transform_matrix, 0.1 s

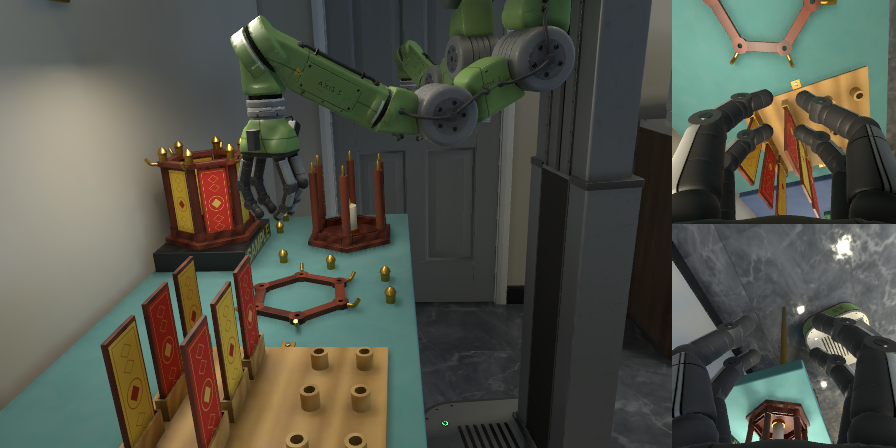R 152 -616 191, 0 0 -100, -90 43 0, 51, tips 18 -33 147, 18 33 147, -18 32 146, -18 -32 146. L 519 255 222, 2 3 -100, -88 48 0, 20, tips 18 18 147, 18 -18 147, -18 -18 146, -18 18 146. Base. Camera 422 1071 455, 0 -95 -31, -100 2 -6
right matrix: -0.433 -0.902 0.004 0.152 -0.902 0.433 0.000 -0.616 -0.001 -0.003 -1.000 0.191; gripper: 0.051; thumb: 0.018 -0.033 0.147; index: 0.018 0.033 0.147; middle: -0.018 0.032 0.146; ring: -0.018 -0.032 0.146
left matrix: -0.479 -0.878 0.018 0.519 -0.877 0.479 0.026 0.255 -0.031 -0.003 -1.000 0.222; gripper: 0.020; thumb: 0.018 0.018 0.147; index: 0.018 -0.018 0.147; middle: -0.018 -0.018 0.146; ring: -0.018 0.018 0.146
base: 0.000 0.000 0.000

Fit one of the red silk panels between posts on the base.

right matrix: -0.433 -0.902 0.003 0.152 -0.902 0.433 -0.001 -0.616 0.000 -0.003 -1.000 0.191; thumb: 0.018 -0.034 0.147; ring: -0.018 -0.033 0.146
left matrix: -0.298 -0.955 0.007 0.544 -0.954 0.298 0.020 0.316 -0.021 -0.001 -1.000 0.224; gripper: 0.019; index: 0.018 -0.017 0.146; ring: -0.018 0.019 0.146
